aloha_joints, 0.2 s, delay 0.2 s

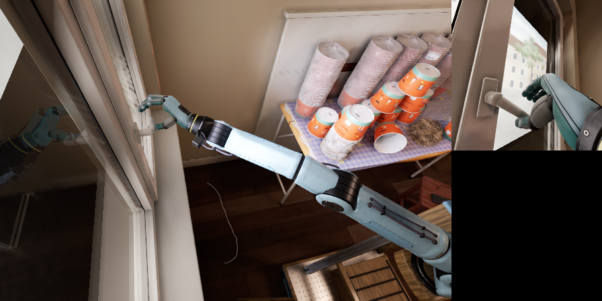R joints 36 70 -12 25 161 20 -120, 1032 -653 1338, 91 -23 -35, 18 -55 82, 46, tips 11 5 124, 21 66 125, 4 66 125, -12 67 122, -28 69 109. Torso joints 736. Camera 954 -105 1890, -20 -55 -81, -97 23 8
[0.635, 1.222, -0.218, 0.438, 2.807, 0.342, -2.099, 0.48, 0.011, 0.005, 0.124, 0.021, 0.066, 0.125, 0.004, 0.066, 0.125, -0.012, 0.067, 0.122, -0.028, 0.069, 0.109, 0.736]

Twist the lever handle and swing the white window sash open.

[0.648, 1.252, -0.231, 0.313, 2.900, 0.380, -2.460, 0.32, 0.008, 0.057, 0.111, 0.021, 0.066, 0.125, 0.004, 0.066, 0.125, -0.012, 0.066, 0.122, -0.028, 0.069, 0.109, 0.736]
